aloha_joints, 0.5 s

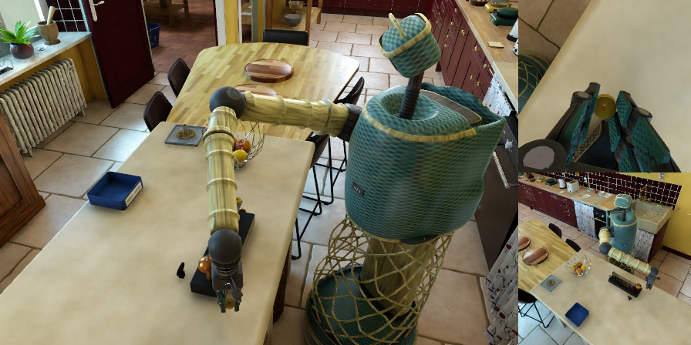R joints 112 10 63 87 114 70 0, 762 134 83, 0 0 -100, 93 -38 0, 25. Torso joints 643. Base. Camera 990 737 1037, -38 -70 -61, -88 48 0
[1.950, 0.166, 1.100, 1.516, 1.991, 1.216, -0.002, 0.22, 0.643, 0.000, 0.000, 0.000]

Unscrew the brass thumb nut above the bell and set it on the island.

[1.892, 0.153, 1.062, 1.516, 1.941, 1.154, 0.022, 0.13, 0.643, 0.000, 0.000, 0.000]
